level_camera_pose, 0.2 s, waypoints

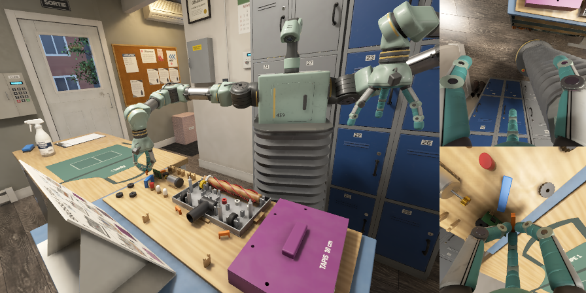R -355 379 831, 0 100 0, -90 0 43, 6, tips 0 -10 146, 10 6 146, -10 6 145. L 449 158 570, 0 100 0, -100 0 4, 142, tips 0 82 147, 71 -41 147, -71 -41 147. Base. Camera 445, -2 34 94, 100 7 0
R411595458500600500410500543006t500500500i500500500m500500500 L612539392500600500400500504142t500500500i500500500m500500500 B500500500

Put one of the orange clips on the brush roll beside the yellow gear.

R421585455499600500415499553000t500508496i490493494m508496496
